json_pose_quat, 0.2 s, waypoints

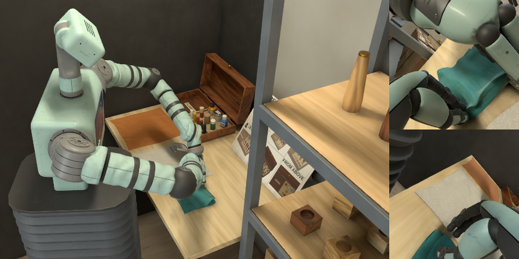R 330 107 32, 0 0 -100, -39 92 0, 26, tips 13 20 104, 18 59 105, 3 59 105. L 413 137 23, 0 -1 -100, -39 92 -1, 0, tips 13 -29 105, 18 -40 105, 4 -42 105. Base. Camera 313 -1149 1218, 5 81 -59, 100 -6 0
{"right": {"position": [0.330, 0.107, 0.032], "rotation": [0.001, 0.199, -0.980, 0.000], "gripper": 0.026, "thumb": [0.013, 0.020, 0.104], "index": [0.018, 0.059, 0.105], "middle": [0.003, 0.059, 0.105]}, "left": {"position": [0.413, 0.137, 0.023], "rotation": [0.002, 0.198, -0.980, 0.005], "gripper": 0.000, "thumb": [0.013, -0.029, 0.105], "index": [0.018, -0.040, 0.105], "middle": [0.004, -0.042, 0.105]}, "base": [0.000, 0.000, 0.000]}

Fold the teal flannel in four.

{"right": {"position": [0.329, 0.102, 0.060], "rotation": [0.001, 0.182, -0.983, 0.000]}, "left": {"position": [0.413, 0.137, 0.022], "rotation": [0.002, 0.198, -0.980, 0.004], "thumb": [0.016, -0.060, 0.091], "index": [0.015, -0.024, 0.097], "middle": [0.004, -0.032, 0.100]}}
